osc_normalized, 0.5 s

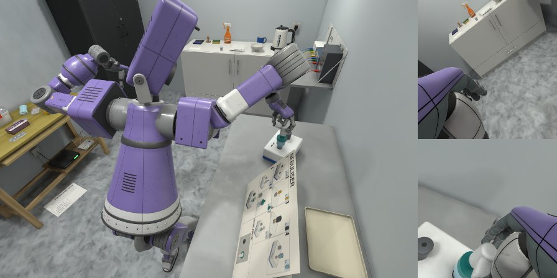R 390 -466 210, -1 -1 -100, -37 -93 2, 50, tips 15 13 124, 24 78 126, 6 78 125, -10 42 56. L 441 372 307, 0 0 -100, -100 0 0, 96, tips 15 12 123, 21 -106 124, 4 -106 125, -13 -107 122. Base. Camera -438 -383 814, 71 24 -66, 29 -96 -4

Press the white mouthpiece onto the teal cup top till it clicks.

[0.002, 0.001, -0.047, 0.000, 0.000, 0.000, -0.06, -0.011, -0.180, 0.033, 0.009, 0.094, 0.014, 0.000, 0.094, 0.021, 0.000, -0.004, 0.000, 0.000, 0.000, 0.000, 0.000, 0.000, 0.000, -1.00, 0.000, 0.000, 0.000, 0.000, 0.000, 0.000, 0.000, 0.000, 0.000, 0.000, 0.000, 0.000, 0.000, 0.000, 0.000]
